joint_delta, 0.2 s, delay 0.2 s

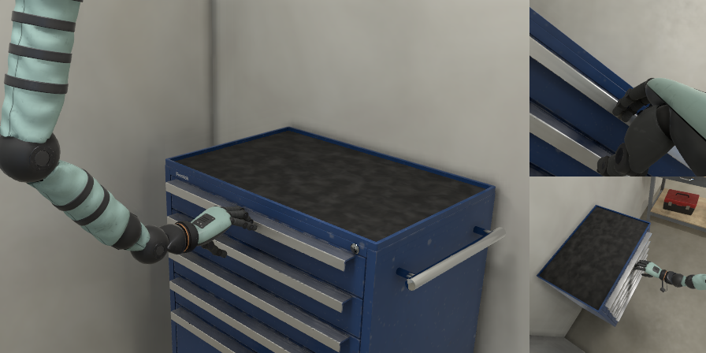R joints 0 -22 72 0 33 0, 343 15 39, 71 0 -70, 70 0 71, 61, tips 15 9 125, 24 85 126, 5 85 126, -14 85 121, -36 86 110. Torso joints 510. Base. Camera -573 -1013 691, 66 67 -35, 71 -70 1

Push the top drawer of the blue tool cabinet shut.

R501417575499504499531t500484500i502516500m500516500r498516500l497512496 B500500500
